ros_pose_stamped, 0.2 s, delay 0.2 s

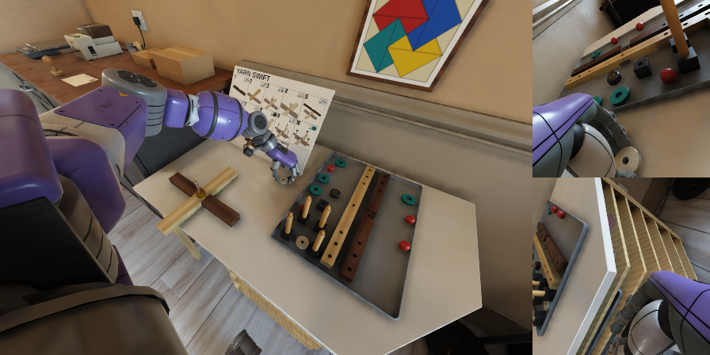R 172 -53 17, 23 96 -15, 70 -27 -66, 5, tips 15 37 124, 21 56 125, 4 56 125, -13 57 121. L 536 337 16, 0 0 -100, -58 82 0, 29, tips 15 -25 124, 24 -69 126, 6 -68 125, -10 -40 62. Base. Head 45 47. Camera 169 56 508, 48 48 -73, 71 -71 0
right_pose: {position: {x: 0.1718, y: -0.0530, z: 0.0168}, orientation: {x: -0.723, y: -0.226, z: -0.333, w: 0.561}}
right_gripper: {position: 0.0045}
right_thumb: {thumb_x: 0.0147, thumb_y: 0.0368, thumb_z: 0.1243}
right_index: {index_x: 0.0213, index_y: 0.0564, index_z: 0.1254}
right_middle: {middle_x: 0.0041, middle_y: 0.0562, middle_z: 0.1248}
right_ring: {ring_x: -0.0128, ring_y: 0.0569, ring_z: 0.1213}
left_pose: {position: {x: 0.5357, y: 0.3368, z: 0.0159}, orientation: {x: -0.302, y: 0.953, z: -0.001, w: 0.001}}
left_gripper: {position: 0.0288}
left_thumb: {thumb_x: 0.0152, thumb_y: -0.0245, thumb_z: 0.1244}
left_index: {index_x: 0.0236, index_y: -0.0685, index_z: 0.1256}
left_middle: {middle_x: 0.0063, middle_y: -0.0681, middle_z: 0.1252}
left_ring: {ring_x: -0.0099, ring_y: -0.0403, ring_z: 0.0624}
base: {forward: 0.0000, left: 0.0000, turn_left: 0.000}
head: {pan: 0.787, tilt: 0.819}

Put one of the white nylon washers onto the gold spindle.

right_pose: {position: {x: 0.1720, y: -0.0531, z: 0.0165}, orientation: {x: -0.723, y: -0.226, z: -0.333, w: 0.561}}
right_thumb: {thumb_x: 0.0146, thumb_y: 0.0368, thumb_z: 0.1243}
right_index: {index_x: 0.0213, index_y: 0.0566, index_z: 0.1254}
right_middle: {middle_x: 0.0033, middle_y: 0.0563, middle_z: 0.1254}
right_ring: {ring_x: -0.0128, ring_y: 0.0568, ring_z: 0.1213}
left_pose: {position: {x: 0.5357, y: 0.3367, z: 0.0259}, orientation: {x: -0.302, y: 0.953, z: -0.001, w: 0.001}}
left_gripper: {position: 0.0139}
left_thumb: {thumb_x: 0.0152, thumb_y: -0.0296, thumb_z: 0.1236}
left_index: {index_x: 0.0232, index_y: -0.0663, index_z: 0.1253}
left_middle: {middle_x: 0.0063, middle_y: -0.0652, middle_z: 0.1244}
left_ring: {ring_x: -0.0099, ring_y: -0.0403, ring_z: 0.0623}
base: {forward: 0.0001, left: 0.0000, turn_left: 0.000}
